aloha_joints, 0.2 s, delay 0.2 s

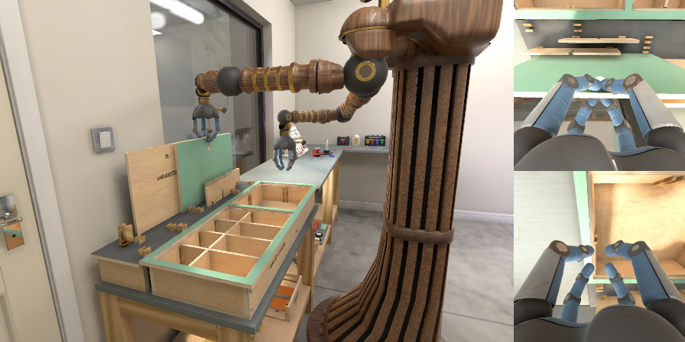R joints 78 73 -101 128 70 -92 7, 504 -354 119, 0 0 -100, 71 70 0, 35, tips 0 -28 178, 28 0 178, 0 28 179, -28 0 179. L joints 3 91 -83 54 86 -96 5, 831 -65 307, 0 0 -100, -71 71 0, 11, tips 0 16 176, 12 5 174, -4 -15 176, -15 -4 175. Torso joints 398. Base. Camera 70 1174 452, 36 -91 -22, -93 -36 -3
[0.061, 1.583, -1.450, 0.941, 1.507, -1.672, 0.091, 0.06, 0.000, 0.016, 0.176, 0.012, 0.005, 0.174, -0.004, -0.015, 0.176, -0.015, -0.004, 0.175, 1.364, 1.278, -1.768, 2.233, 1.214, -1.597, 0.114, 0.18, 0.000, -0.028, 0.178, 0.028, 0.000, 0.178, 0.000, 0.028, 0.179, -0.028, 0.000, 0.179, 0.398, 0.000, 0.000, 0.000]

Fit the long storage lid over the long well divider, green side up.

[0.035, 1.691, -1.412, 0.879, 1.559, -1.765, 0.062, 0.00, -0.001, -0.008, 0.160, -0.010, -0.010, 0.159, 0.005, 0.017, 0.152, 0.014, 0.009, 0.154, 1.364, 1.288, -1.772, 2.236, 1.219, -1.589, 0.120, 0.18, 0.000, -0.028, 0.178, 0.028, 0.000, 0.178, 0.000, 0.028, 0.178, -0.028, -0.001, 0.179, 0.398, 0.000, 0.000, 0.000]
